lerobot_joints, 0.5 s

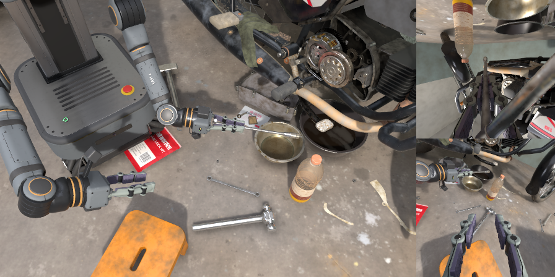R joints 28 1 57 61 -81 67, 585 -27 399, 12 86 -50, 94 6 32, 36. L joints 7 -6 43 -115 -58 135, 505 333 261, 64 75 -15, -76 65 -4, 8. Torso joints 298. Camera 980 -93 1109, -48 31 -82, 57 82 -2
{"right_j1.pos": 28.2, "right_j2.pos": 0.6, "right_j3.pos": 57.0, "right_j4.pos": 60.8, "right_j5.pos": -81.0, "right_j6.pos": 67.5, "right_grip.pos": 34, "left_j1.pos": 6.6, "left_j2.pos": -5.6, "left_j3.pos": 42.5, "left_j4.pos": -114.9, "left_j5.pos": -58.0, "left_j6.pos": 135.2, "left_grip.pos": 8, "t1.pos": 297.8}

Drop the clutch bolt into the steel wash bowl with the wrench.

{"right_j1.pos": 28.2, "right_j2.pos": 0.7, "right_j3.pos": 57.1, "right_j4.pos": 60.9, "right_j5.pos": -81.1, "right_j6.pos": 67.5, "right_grip.pos": 34, "left_j1.pos": 8.5, "left_j2.pos": -4.5, "left_j3.pos": 41.0, "left_j4.pos": -88.9, "left_j5.pos": -53.5, "left_j6.pos": 125.7, "left_grip.pos": 0, "t1.pos": 297.9}
